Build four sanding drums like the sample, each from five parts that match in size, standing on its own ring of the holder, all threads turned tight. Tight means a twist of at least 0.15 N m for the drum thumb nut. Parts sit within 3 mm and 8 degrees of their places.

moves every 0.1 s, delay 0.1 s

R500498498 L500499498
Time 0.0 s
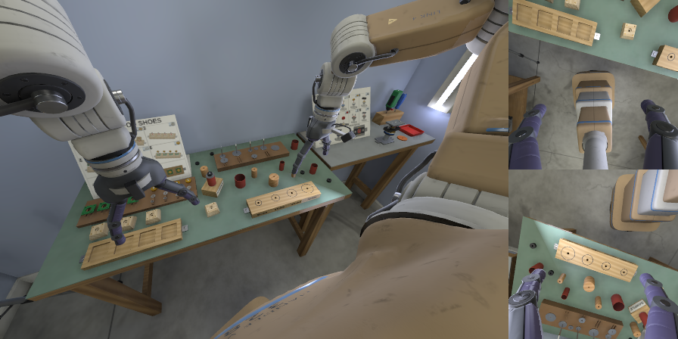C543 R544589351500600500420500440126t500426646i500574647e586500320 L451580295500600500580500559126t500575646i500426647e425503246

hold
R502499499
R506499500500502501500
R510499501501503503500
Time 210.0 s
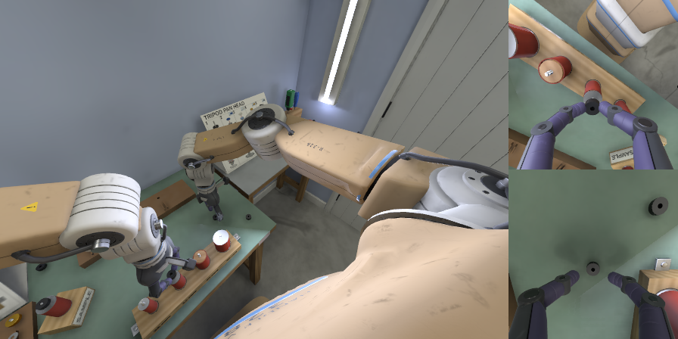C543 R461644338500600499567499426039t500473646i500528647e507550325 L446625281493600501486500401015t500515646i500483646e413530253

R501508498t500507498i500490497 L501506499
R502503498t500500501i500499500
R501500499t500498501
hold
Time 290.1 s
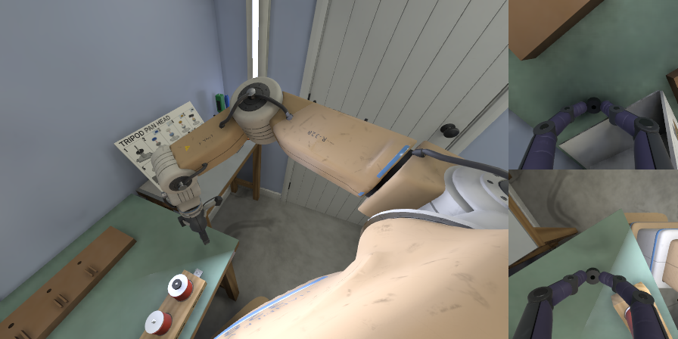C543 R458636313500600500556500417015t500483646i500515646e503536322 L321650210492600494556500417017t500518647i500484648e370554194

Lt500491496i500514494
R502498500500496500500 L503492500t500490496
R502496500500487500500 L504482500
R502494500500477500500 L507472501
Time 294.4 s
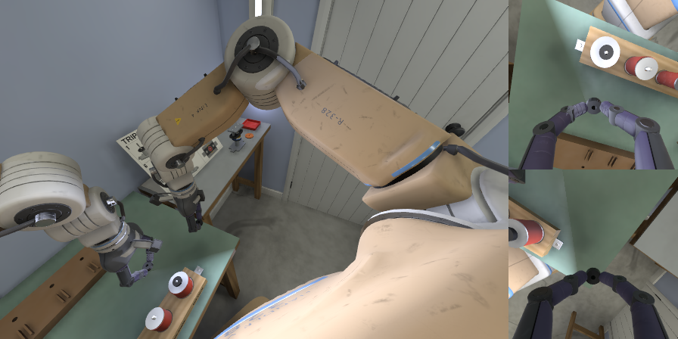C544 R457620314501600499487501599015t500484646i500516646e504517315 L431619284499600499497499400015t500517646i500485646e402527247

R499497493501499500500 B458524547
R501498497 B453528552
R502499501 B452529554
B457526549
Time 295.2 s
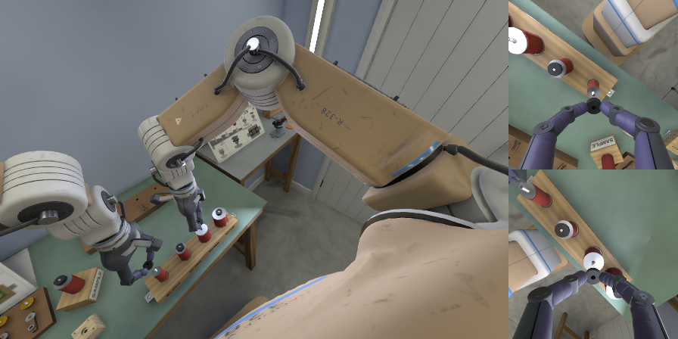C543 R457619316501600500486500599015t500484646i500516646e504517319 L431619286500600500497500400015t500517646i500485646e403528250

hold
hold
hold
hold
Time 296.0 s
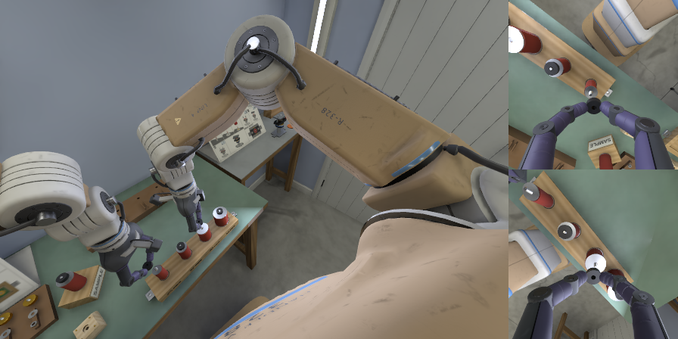C543 R457619315501600500486501599015t500484646i500516647e504517316 L431619285500600499497499400015t500517646i500485646e402527246

R501500499
R502505500501500501500 L503500500501500504500
R502510502501501502500 L505502502501501506500
R502511502501501502500 L505509502500501505500
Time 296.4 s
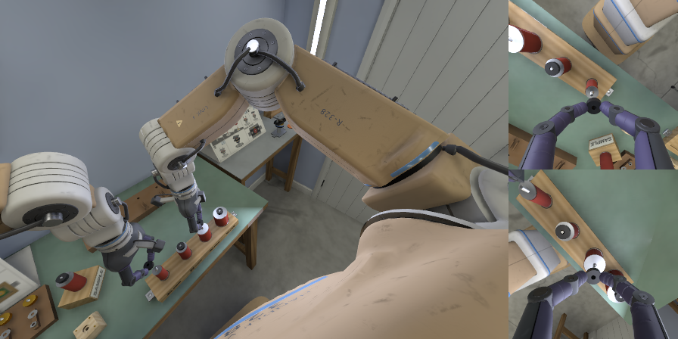C543 R457621316500600500486500599015t500484646i500516647e504518317 L432620286496600500497500400015t500517646i500485646e404527247

R501510501 L503515501500500503500
R501508499 L502513500
R500505498 L501508498
R500504499 L500506498
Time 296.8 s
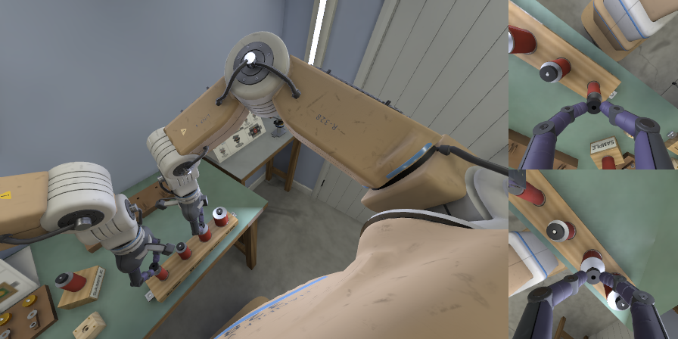C543 R457626316499600501487499599015t500484646i500516647e503521317 L432625286492600500496500400015t500517646i500485646e407531250

R501505499 L500505499
L500504499
hold
hold
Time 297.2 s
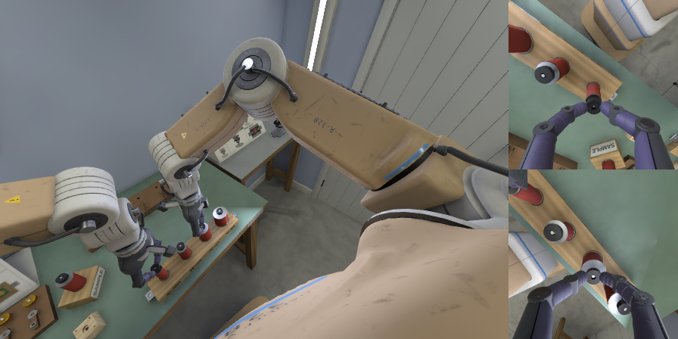C543 R457628316499600501487499599015t500484646i500516647e503523318 L432627286492600500496500400015t500517646i500485646e407533250

hold
R501499499500521500500 L501498499501523500500
R501499499500543500500e503517509 L501498498500545500500
R501499499500550500500 L501498498500552500500e499487497
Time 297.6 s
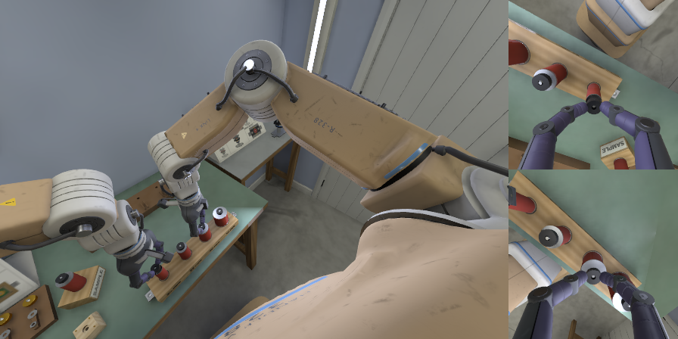C543 R457628316499600501508499600015t500484646i500516647e503523318 L432627286493600502474500404015t500517646i500485646e407532250

R502499500500552500500 L501499498500554500500
R501499500500552500500 L501498498500555500500
R501499500500551500500 L500498498500554500500
R502499500500552500500 L500499498500554500500e498490496
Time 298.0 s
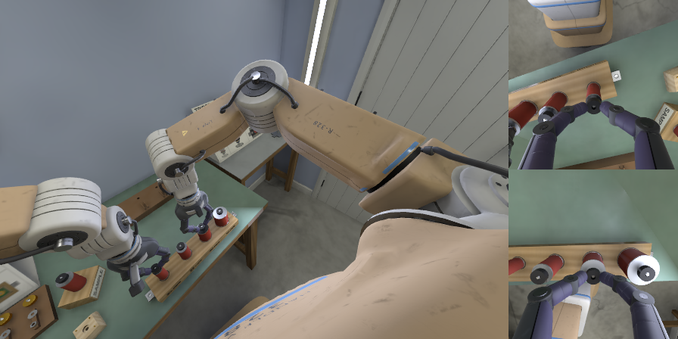C543 R457628317500600501576499565015t500484646i500516647e504530322 L432628286497600507412500453015t500517646i500485646e406527248

R502499500501552500500 L500499498500553500500
R502499499500552499500e498510500 L500498498500554500500
R502499499500552500500 L500498499500555500500
R502499500500551500500e499506499 L500499499500554500500e499500499
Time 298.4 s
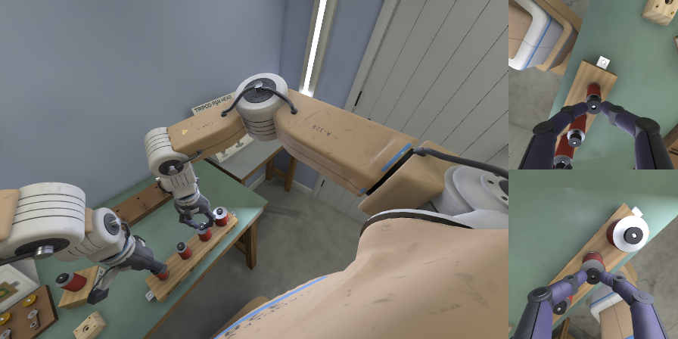C543 R457628317501600501600499492015t500484646i500516647e505535323 L432628286503600508405501532015t500517646i500485646e405523247

R502499500500551500500e498501498 L500499499500553501500e496506499
R502499499500551500500e499501499 L499499499500553501500
R502499499500551500500e498501498 L499499500500554500500e501504502
R502499500500552500500e498500498 L500499500500554500500e502507503
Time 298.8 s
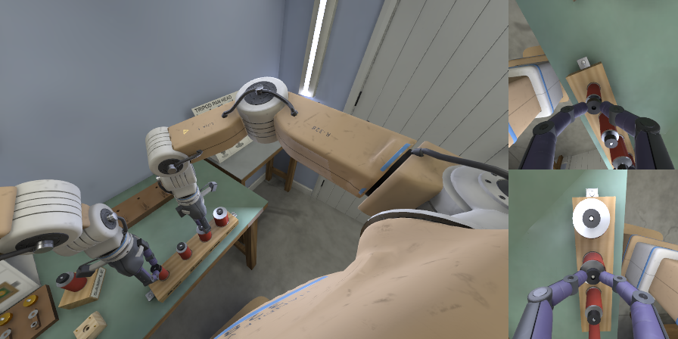C543 R457628317501600500566499425015t500484646i500516647e505536323 L432628286507600503458500591015t500517646i500485646e405523246

R502499499500551499500 L500498500500553500500
R502499499500551500500e499501499 L500498500500554500500e508502505
R502499499500551500500 L501499500500554500500e506506505
R502499499500550500500e500501500 L501499500500553500500e509504506
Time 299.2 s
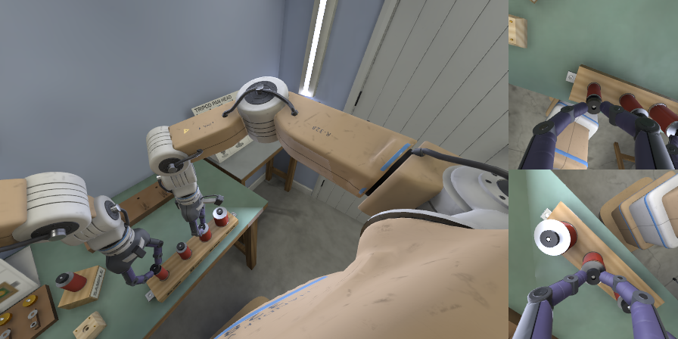C543 R457628316501600499503499400015t500484646i500516647e505536323 L432628286508600497528501596015t500517646i500485646e406523248

R502499499500551500500 L501499500501554500500e510502506
R502499499500551500500e500502500 L501499500501553501500e510503506
R501499499500552500500e500499499 L502498500500554501500e509505506
R501499499500552500500 L502499500500554500500e509503505
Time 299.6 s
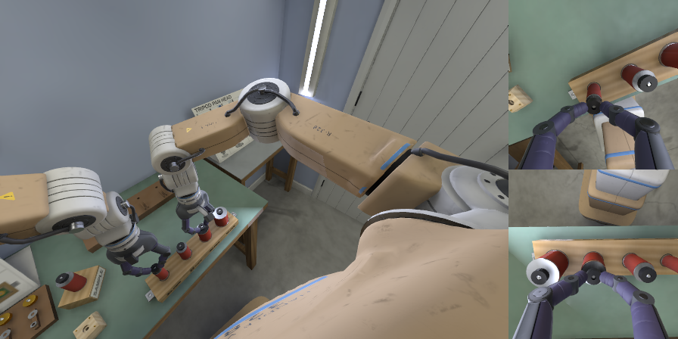C543 R457628316500600498426499433015t500484646i500516647e506537324 L432628286502600493593500537015t500517646i500485646e410524250

R501499499500551500500e500501500 L501499500500550500500e508501504
R502499499500552500500e500498499 L501498500500532500500
R501499499500548500500e499498498 L501499499500511500500
R501499499500529500500 L501499499
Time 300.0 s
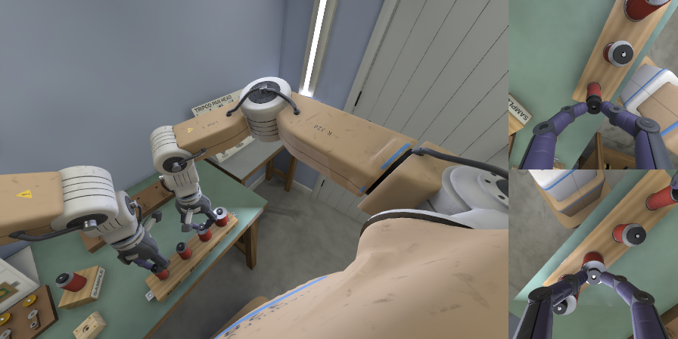C543 R457628316499600499400499504015t500484646i500516647e506536325 L432628287498600492598500479015t500517646i500485646e413525252

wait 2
R501499499500500500500
Rt500506498i500490497 Lt500493498i500510496
Rt500502499i500497499 Lt500498499i500504499
R502499499500496500500t500499500i500501500 L501498499500496500500t500501500i500499500
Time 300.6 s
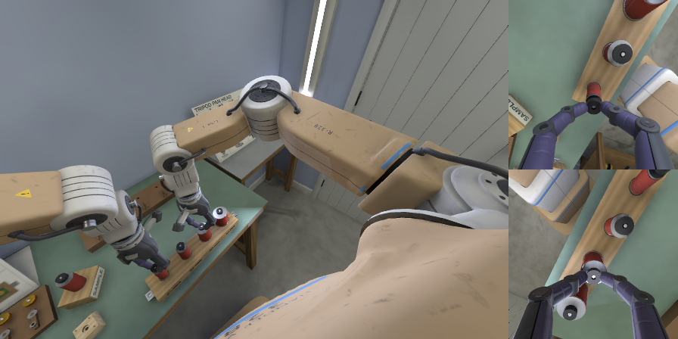C543 R457628316498600499402499521016t500484646i500516647e506536325 L432628287498600492598500479015t500517646i500485646e413524252

R501499499500478500500t500497500i500503500 L500498499501478500500t500503500i500497500
R501499499500459499500t500495500i500504500 L500499499502458500500t500504500i500496500
R500499499500450499500t500496500 L500499498502449500500
R500498499500448500500i500502500e494487492 L500499497501447500500t500501500i500497500
